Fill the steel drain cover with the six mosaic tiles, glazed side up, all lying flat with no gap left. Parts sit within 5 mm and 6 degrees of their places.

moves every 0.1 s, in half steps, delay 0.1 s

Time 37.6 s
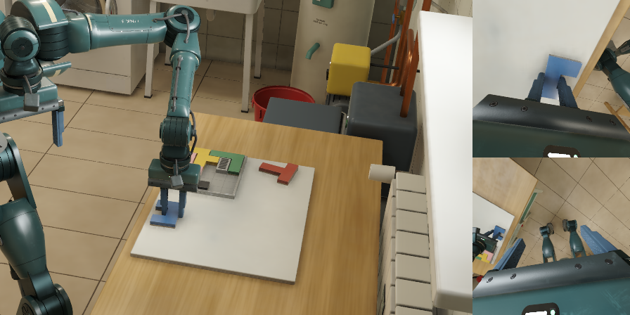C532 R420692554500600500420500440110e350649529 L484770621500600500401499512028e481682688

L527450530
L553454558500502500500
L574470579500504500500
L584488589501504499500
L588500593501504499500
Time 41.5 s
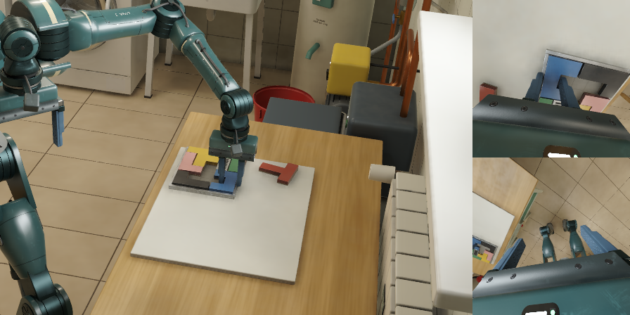C532 R420692554500600500420500440110e350649529 L517769656500600500402500517033e471683706

L507476504500502500500
L526470517500506500540
L555478538500510500540
L581488555500514500540
L592498560500520500540
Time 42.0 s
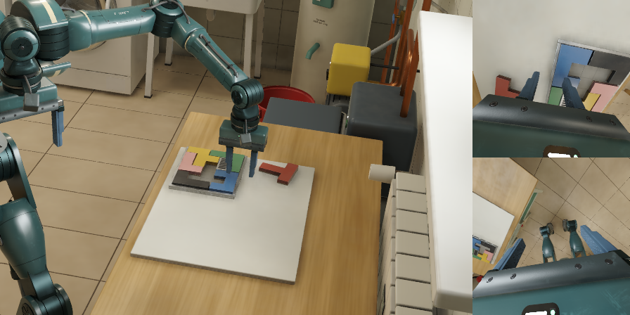C532 R420692554500600500420500440110e350649529 L525763661500600500403500523051e470683707

L588500556500520500540
L575500549500516500536
L558500538501510499500
L540502525501506499500e518496470
L524502515e513496479
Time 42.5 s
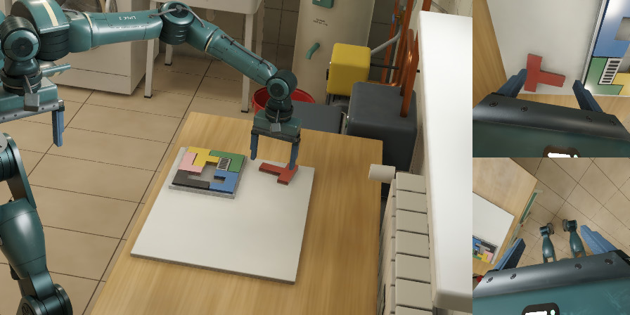C532 R420692554500600500420500440110e350649529 L544763674499600500407499536096e477683697

L513500507499502499500e506496491
L504500504
hold
hold
hold
L503514500
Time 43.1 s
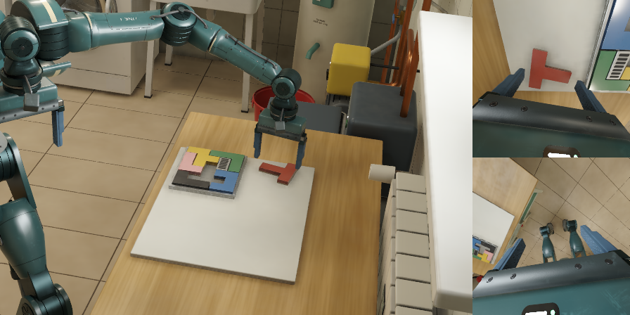C532 R420692554500600500420500440110e350649529 L546763676500600500407500537100e478682694

L504528501
L503530503
L500522503
L500512500
L500506500500502500500
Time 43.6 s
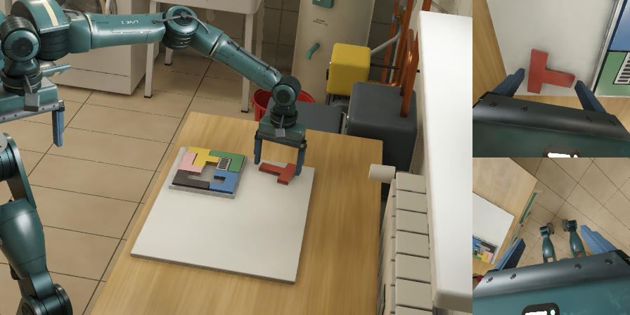C532 R420692554500600500420500440110e350649529 L547768676500600500407500537100e479684691

L500504500
hold
hold
L500500500500500500479
hold
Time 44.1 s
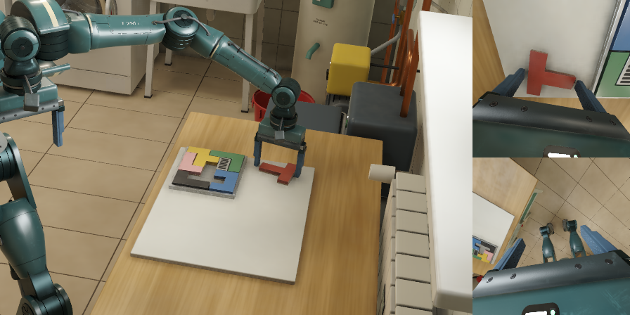C532 R420692554500600500420500440110e350649529 L547769676500600500407500538100e480684691

hold
hold
hold
hold
L500482500
L496464499500502500500
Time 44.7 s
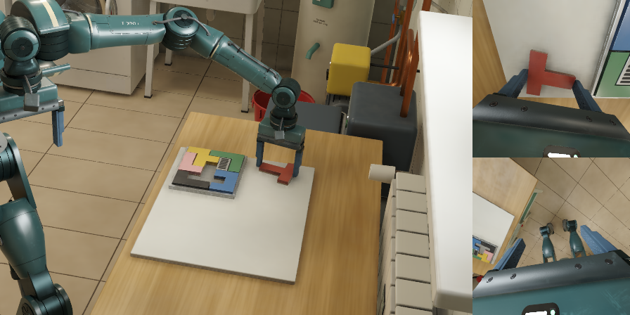C532 R420692554500600500420500440110e350649529 L547769676500600500407500538088e479684691

L475452494500520500500
L452452489500542500500
L435468486500558500500
L425486485500568500500
L424498483500572500500
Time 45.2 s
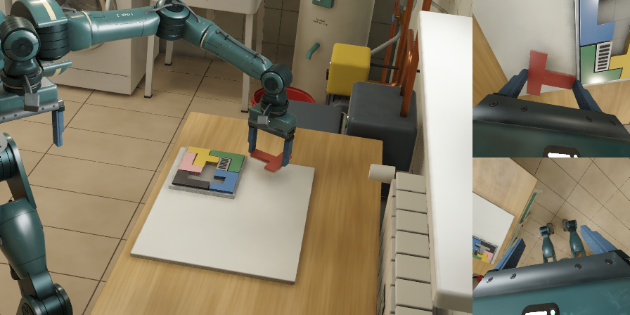C532 R420692554500600500420500440110e350649529 L538760674500600500420500560088e473682703

L428500482500572500500
L429500483500572500500
L429500483500572500500
L426500483500570500500
L425500485501566501500
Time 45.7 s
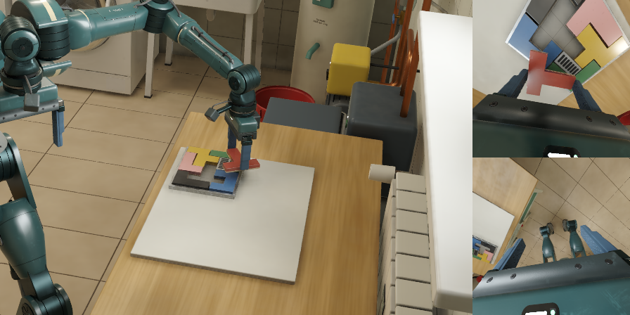C532 R420692554500600500420500440110e350649529 L519759670501600500475500597088e463684715

L432506486501552501500e472508523
L443514486499538501500e480504517
L467518490499522501500e490504507
L486520497e501504499
L499512499e503500497
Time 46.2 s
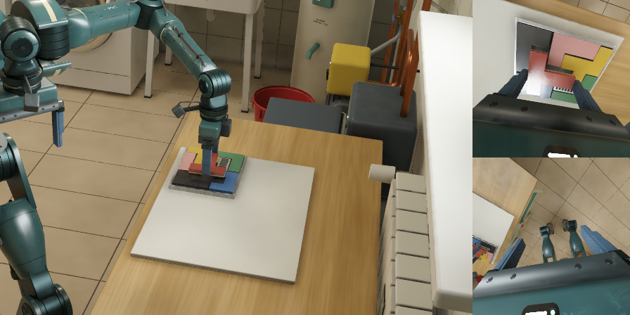C532 R420692554500600500420500440110e350649528 L503762666500600500517500598088e457685720

L499508501e501500499
Le501500499
hold
L500500500
hold
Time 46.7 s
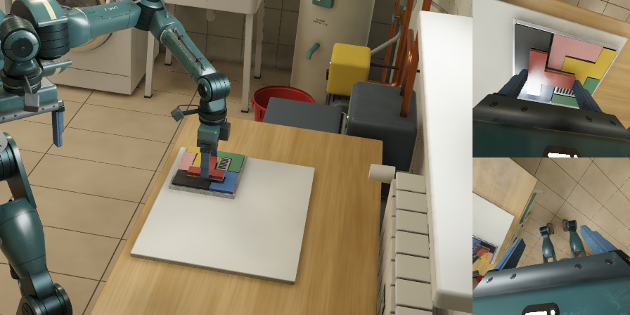C532 R420692554500600500420500440110e350648528 L503764666500600500518500598088e457685720

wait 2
L501500499
L501502499
L501506499
L500508500
L500510500
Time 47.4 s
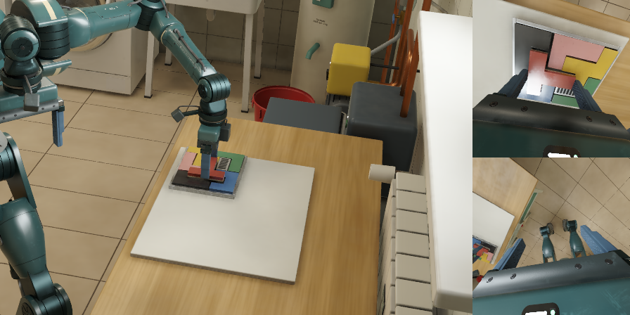C532 R420692554500600500420500440110e350648528 L503765666500600500517500598088e458685720

L499510501
L500508500
L500506500
hold
hold
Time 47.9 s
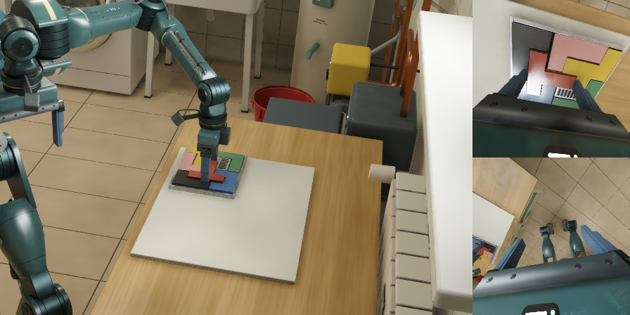C532 R420692554500600500420500440110e350648528 L503767666500600500517500598088e458684719

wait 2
L500500500499502499510
L500500500499502499505
L500500500500500500500
L500500500
L500490500500500500517
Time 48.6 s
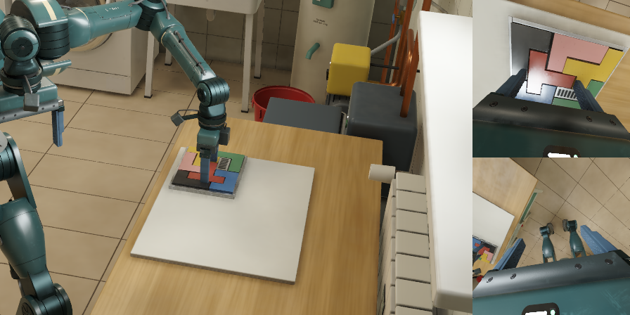C532 R420692554500600500420500440110e350648528 L503767666500600500518500598093e458684719

L500470500
L492444500
L477416500
L456406499
L438412498e459508527
